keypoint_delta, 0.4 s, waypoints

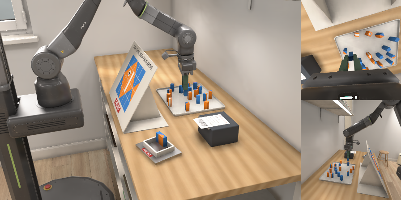R 135 533 1253, 0 100 4, -8 -4 100, 15. Base. Camera 650, -1 43 90, 100 3 0

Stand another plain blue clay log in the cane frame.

R500466353497501520486498508 B500500500
